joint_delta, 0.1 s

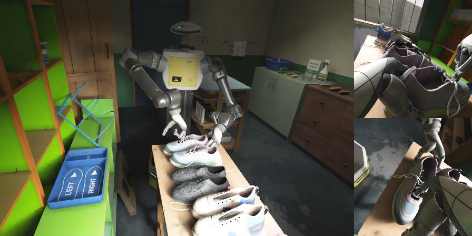R joints 97 38 -112 73 -59 50 132, 651 -82 297, 4 -43 -90, 7 90 -43, 60, tips 10 0 134, 17 106 134, 7 47 80, -11 43 71. L joints 19 28 -30 108 35 -47 64, 648 80 237, 7 -78 -63, -100 -7 -2, 66, tips 11 -5 134, 27 -87 136, 8 -88 135, -11 -91 131. Torso joints 685. Base. Camera 1611 -124 869, -90 6 -43, 4 100 5

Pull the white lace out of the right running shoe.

R545437456459482567548485t500500500i500492501m500500500r500500500 L497497498493500502499485t505447488i496530493m498519496r500507500 B500500500
